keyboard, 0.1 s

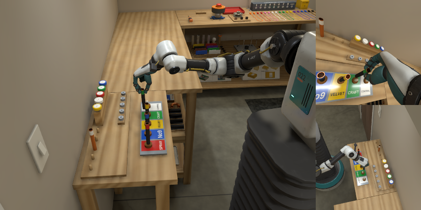R -82 619 1001, -2 100 0, -94 -2 35, 8, tips 15 36 124, 24 59 125, 6 57 124, -10 43 56, -22 42 51. Base. Camera 784, -1 57 82, 100 3 0

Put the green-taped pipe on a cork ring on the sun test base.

> d3 f3 w4 x8
